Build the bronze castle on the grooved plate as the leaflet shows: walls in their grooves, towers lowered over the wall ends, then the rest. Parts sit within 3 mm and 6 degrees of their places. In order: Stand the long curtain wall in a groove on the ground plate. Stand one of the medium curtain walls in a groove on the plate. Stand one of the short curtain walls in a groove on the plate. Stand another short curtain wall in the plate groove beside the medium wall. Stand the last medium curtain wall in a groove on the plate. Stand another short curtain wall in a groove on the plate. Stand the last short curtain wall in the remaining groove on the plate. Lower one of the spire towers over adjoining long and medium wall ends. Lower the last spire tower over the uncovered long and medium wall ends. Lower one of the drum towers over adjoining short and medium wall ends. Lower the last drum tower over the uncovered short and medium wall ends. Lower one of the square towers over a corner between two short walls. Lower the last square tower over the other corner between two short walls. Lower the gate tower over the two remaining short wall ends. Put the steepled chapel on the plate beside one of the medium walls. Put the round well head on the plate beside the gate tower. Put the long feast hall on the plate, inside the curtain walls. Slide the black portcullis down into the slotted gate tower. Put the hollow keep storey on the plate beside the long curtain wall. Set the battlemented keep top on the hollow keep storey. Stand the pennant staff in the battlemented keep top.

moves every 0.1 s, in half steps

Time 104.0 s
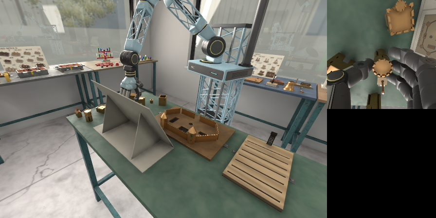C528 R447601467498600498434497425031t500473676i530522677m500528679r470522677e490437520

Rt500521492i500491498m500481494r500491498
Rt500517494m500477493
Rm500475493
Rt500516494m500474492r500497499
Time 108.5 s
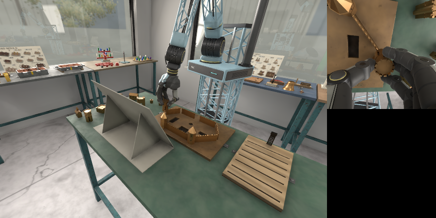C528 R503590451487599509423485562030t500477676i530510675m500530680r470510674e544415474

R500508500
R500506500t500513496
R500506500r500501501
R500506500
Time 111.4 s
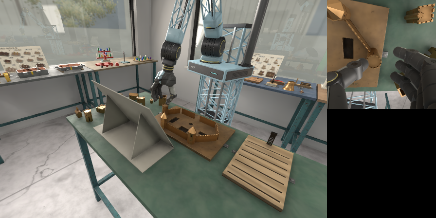C528 R497586452488599508422485561056t500460676i530532678m500540678r470532678e540413481

R398492504499492496500t500491500i500514500m500511499r500513500
R393500505499492496500i500510500m500508500r500510500
R395500504498492494500t500495500m500504500
R394502502496492495500m500500501
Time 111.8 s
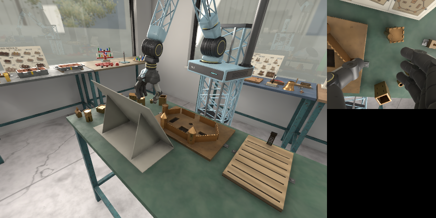C528 R475584453491599507418488556076t500451675i530547678m500551678r470546678e525417488

R392502504497492497500m500498500
R395500504497492497500m500497500
R395500504497492497500
R392502507497492497500e434540531
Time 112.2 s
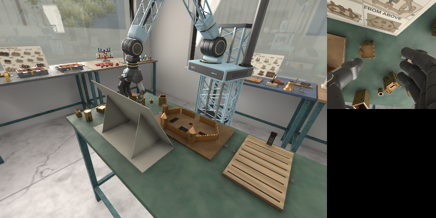C528 R449584453494600505414493550076t500450676i530548678m500549678r470548678e511425493

R393502505497492497500e434544531
R393500505497492497500
R394500502496492498500
R394502502496492498500
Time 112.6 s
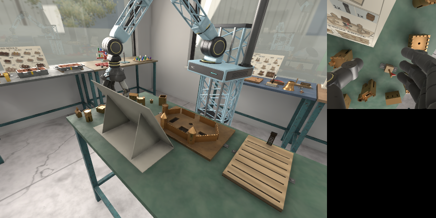C528 R426584454497600503411496545076t500450676i530548678m500549678r470548678e497435499

R393502505496492498500
R394502502496492498500
R399500487497492500500
R408502464498492501500
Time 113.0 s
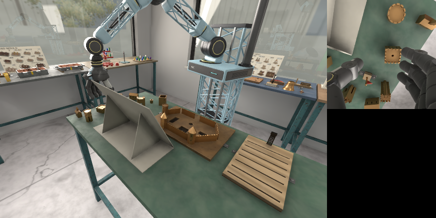C528 R406585455499600501408499540076t500450676i530548678m500549678r470548678e485449502

R425502438500490503500e464572471
R446502420501490504500e476566457
R464508422501494504500
R479522439501496504500
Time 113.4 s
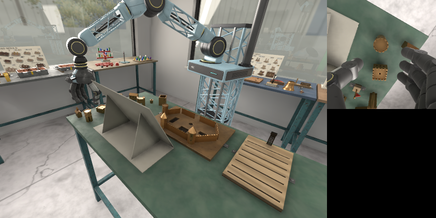C528 R390585439499600501406498533076t500450676i530548678m500549678r470548678e479464493

R488530465
R497526487
R500516497
R502508499
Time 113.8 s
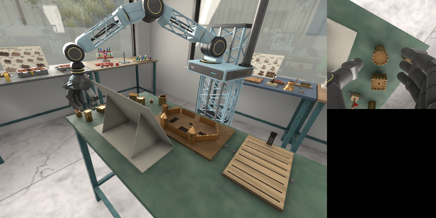C528 R389591435498600501406497533076t500450676i530548678m500549678r470548678e478470489

hold
hold
hold
hold
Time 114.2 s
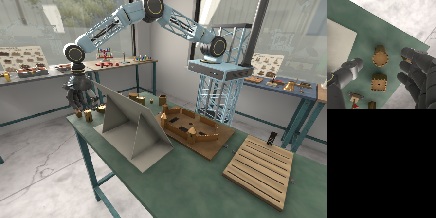C528 R389591434497600501406497533076t500450676i530548678m500549678r470548678e478470489

R501516502t500502500i500498500m500498500r500498500
R501530502498498501500t500505500i500495500m500495500r500495500
R500538500t500509500i500491500m500491500r500491500
R500534500t500511500i500489500m500489500r500489500
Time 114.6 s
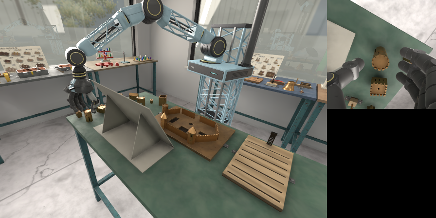C528 R389596434497600501405497532071t500452676i530545678m500546678r470545678e477472489

R501526502t500512500i500488500m500488500r500488500
R500516500t500512500i500488500m500488500r500488500
R500506500t500512500i500488500m500488500r500488500
Rt500512500i500488500m500488500r500488500
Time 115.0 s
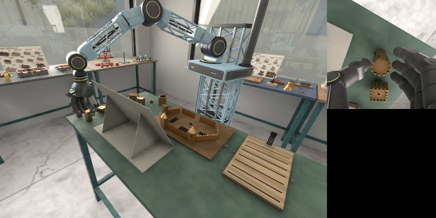C528 R389601434497600501405497532041t500466676i530530678m500531678r470530678e476475489

Rt500512500i500488500m500488500r500488500
Rt500501500i500501500m500499500r500500499
Rt500509496i500499498m500496497r500499498
Rt500517492i500496497m500490495r500496497
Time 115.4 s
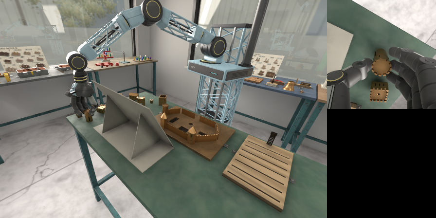C528 R389600434497600501405497532033t500470677i530523678m500527679r470522678e476474488

Rt500523491i500491497m500487495r500491497
Rt500519493
Rt500518494i500493499m500480495r500493499
Ri500495499m500476493r500495499
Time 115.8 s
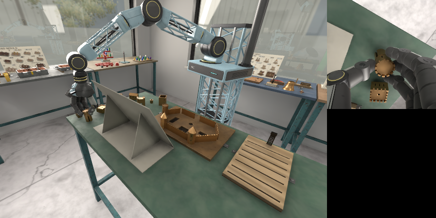C528 R389601434497600501405497532030t500478673i530515675m500531679r470515675e476475489

Ri500496499m500475493
Rt500516494i500497499m500474492r500497499
R500496500
R500480500
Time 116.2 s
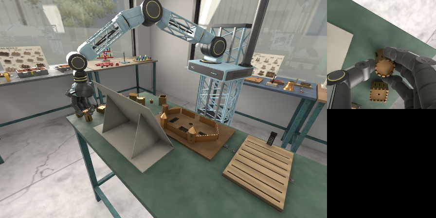C528 R389601434497600501405497532030t500478674i530511674m500531679r470511674e476475489

R500456500
R500424500
R501402502
R501392502e517448514
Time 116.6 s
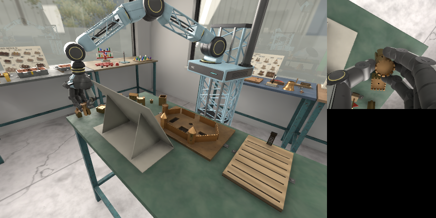C528 R389587435496600500405496532030t500478674i530511674m500531679r470510674e479466490

R500392500e517454514
R500394503502498499500t500517494i500499500m500473492r500499500e519458513
R502396509502496499500
R513414536500488497500
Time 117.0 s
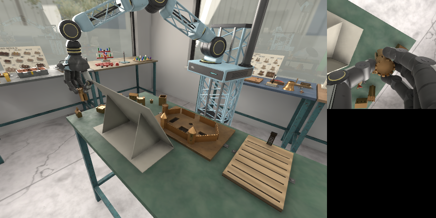C528 R389567435497600501405496531030t500478674i530510674m500531679r470510674e483456493

R525438563500478497500
R538470578499468496500i500499500m500471491r500499500
R549494571499464496500
R566508543499464496500
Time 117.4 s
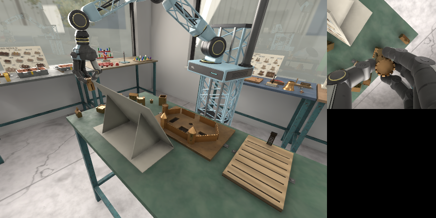C528 R397558450499600500400499509030t500478674i530509674m500531680r470509674e488443506

R581508511499464496500
R595506481500462497500
R602506467499462498500e533460508
R603506460499464498500e532464507
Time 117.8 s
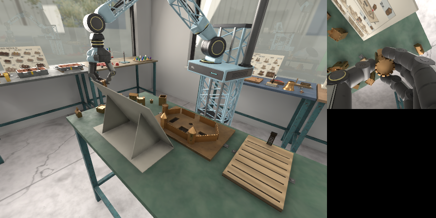C528 R413560449500600499401500485029t500478675i530509674m500531680r470509674e496433510

R603506463499464498500
R605506462499464498500
R605506462499464498500
R605506462499462498500
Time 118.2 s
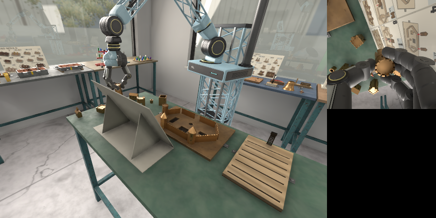C528 R439563440500600498411500455029t500478675i530509674m500531680r470509674e503426509

R603506463499462498500
R602506462499464498500
R603508463499464498500e520484493
R602506462497464500500e520486493
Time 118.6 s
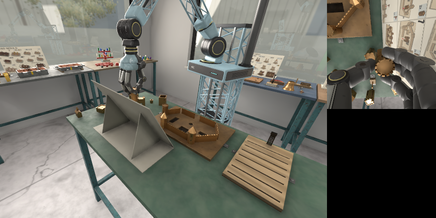C528 R461565431501600497427499432029t500478675i530509674m500531680r470509674e509421507

R603506463497464500500e521488487
R605506462497462500500
R602508462497462500500i500499500m500470490r500499500
R603508463497464500500
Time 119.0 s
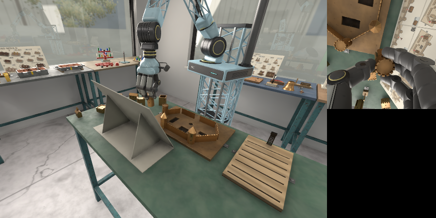C528 R484567423501600496449497414029t500478675i530509674m500531680r470509674e514419503

R603508463497464500500
R603506463498464501500
R602506462498464501500
R605506462499462498500e512504471
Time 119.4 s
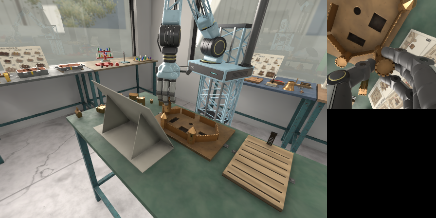C528 R506570415501600495474496403029t500478675i530508674m500531680r470508674e519417497

R603506463497462500500e509506471
R602508465497464500500
R603508463497464500500
R605508462497464500500
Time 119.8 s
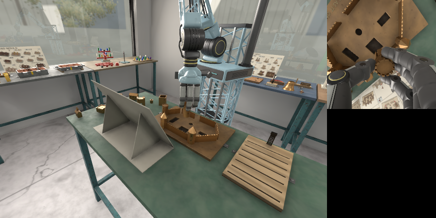C528 R529572406503600495502495400029t500478675i530508674m500531680r470508674e522418489

R602506462497464500500
R602506462496464501500
R602506462496464501500
R599510464498464501500
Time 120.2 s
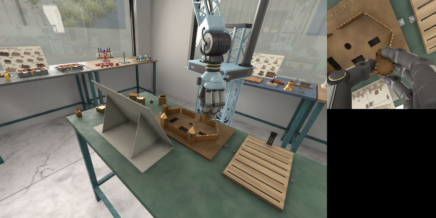C528 R551575398503600493529493405029t500478675i530508674m500531680r470508674e528421478

R587514469498468501500e515522450
R558530479497478500500
R529546491497490500500
R509540498
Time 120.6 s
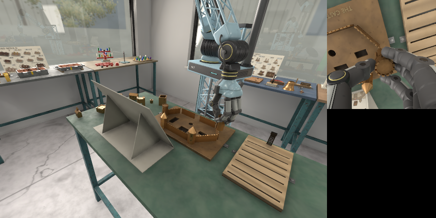C528 R564582393503600493545493411029t500478675i530508674m500531680r470508674e531426467

R501526502t500517494m500470489
R498510504
hold
hold
